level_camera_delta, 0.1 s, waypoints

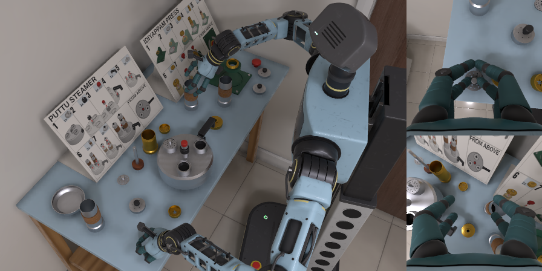R -43 1061 1072, -56 83 -1, -2 0 100, 65, tips 19 -41 131, 19 41 131, -19 41 131, -19 -41 131. L -181 1209 513, -55 80 25, 42 1 91, 0, tips 19 7 130, 19 -5 131, -19 -12 131, -19 12 131. Base. Camera 2022, 0 79 62, 100 0 0

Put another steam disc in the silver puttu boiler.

R500500500500500500499t500500500r500500500 L541409600500548500500t500499499i500504498m500507498r500494497 B500500500
